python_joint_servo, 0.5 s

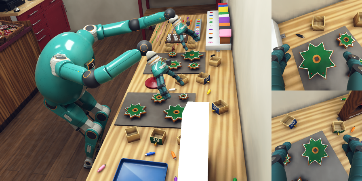R joints 109 62 -44 62 -131 87 -51, 763 -399 170, 58 -30 -76, -39 -92 7, 120, tips 0 -69 146, 12 68 147, -12 68 147. L joints 109 49 -44 53 -110 72 -93, 803 201 117, 59 -23 -78, -44 -90 -7, 123, tips 0 71 146, 12 -70 147, -12 -70 147. Torso joints 349. Base. Camera 920 -1399 866, -27 79 -56, 96 23 -14
right.servo_j([1.909, 1.080, -0.774, 1.083, -2.295, 1.522, -0.895])
right.gripper.move(0.120)
right.move_thumb(0.000, -0.069, 0.146)
right.move_index(0.012, 0.068, 0.147)
right.move_middle(-0.012, 0.068, 0.147)
left.servo_j([1.910, 0.859, -0.775, 0.933, -1.925, 1.250, -1.619])
left.gripper.move(0.123)
left.move_thumb(0.000, 0.071, 0.146)
left.move_index(0.012, -0.070, 0.147)
left.move_middle(-0.012, -0.070, 0.147)
torso.move(0.349)
base.move(0.000, 0.000, 0.000)

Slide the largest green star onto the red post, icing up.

right.servo_j([1.775, 1.099, -0.782, 1.184, -2.310, 1.442, -0.798])
right.gripper.move(0.113)
right.move_thumb(0.000, -0.065, 0.146)
right.move_index(0.012, 0.064, 0.147)
right.move_middle(-0.012, 0.064, 0.147)
left.servo_j([1.853, 0.861, -0.784, 0.961, -1.934, 1.207, -1.598])
left.gripper.move(0.099)
left.move_thumb(0.000, 0.054, 0.149)
left.move_index(0.012, -0.057, 0.149)
left.move_middle(-0.012, -0.057, 0.149)
